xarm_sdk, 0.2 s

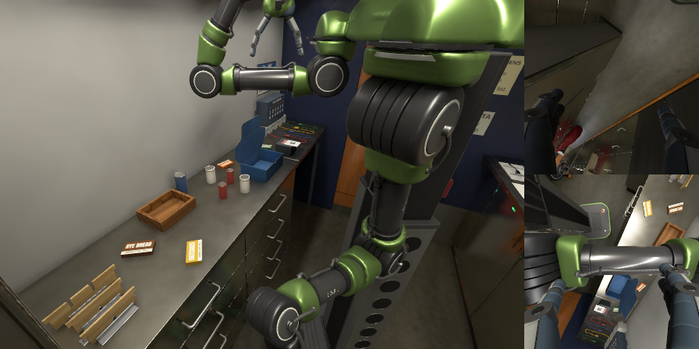R 239 -243 1532, 0 0 -100, 100 0 0, 126, tips 0 -75 146, 12 74 147, -12 74 147. L 281 427 943, 33 34 -88, -94 6 -33, 126, tips 0 75 145, 12 -74 147, -12 -74 147. Base. Camera 306 574 1580, -3 -86 -51, -100 3 2
right.set_servo_cartesian([239.2, -242.6, 1532.4, -179.9, 0.0, 90.0])
right.set_gripper_position(850)
right.move_thumb(0.0, -74.8, 145.6)
right.move_index(11.5, 73.6, 146.7)
right.move_middle(-11.5, 73.6, 146.7)
left.set_servo_cartesian([281.5, 426.8, 943.0, -159.3, 20.2, -86.3])
left.set_gripper_position(850)
left.move_thumb(0.0, 75.2, 145.4)
left.move_index(11.5, -74.1, 146.5)
left.move_middle(-11.5, -74.1, 146.5)
base.move(0.0, 0.0, 0.0)

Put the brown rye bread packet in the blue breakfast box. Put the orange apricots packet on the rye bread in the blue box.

right.set_servo_cartesian([241.3, -243.9, 1527.5, -178.4, -3.3, 85.7])
right.set_gripper_position(814)
right.move_thumb(0.0, -66.8, 145.6)
right.move_index(11.5, 68.6, 146.7)
right.move_middle(-11.5, 68.6, 146.7)
left.set_servo_cartesian([298.7, 415.6, 939.5, -156.1, 18.4, -84.0])
left.set_gripper_position(793)
left.move_thumb(0.0, 65.7, 145.4)
left.move_index(11.5, -64.6, 146.5)
left.move_middle(-11.5, -64.6, 146.5)
base.move(-0.1, -0.1, 0.0)
